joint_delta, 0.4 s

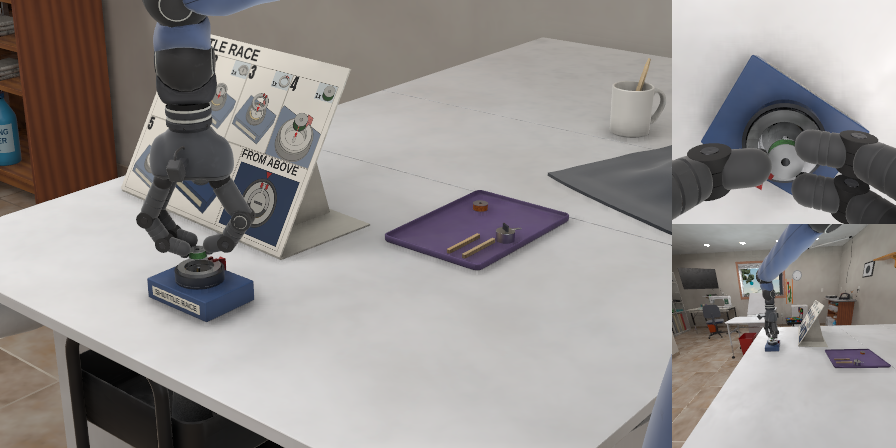R joints 94 22 -114 63 -71 13 104, 967 -213 75, -1 0 -100, 88 47 -1, 13, tips 0 -20 158, 15 16 160, -15 16 160. Torso joints 849. Base. Camera -76 735 685, 60 -71 -38, -77 -64 -1

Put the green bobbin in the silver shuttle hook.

R498501501502504495502487t500504498i500497498m500497498 B500500500
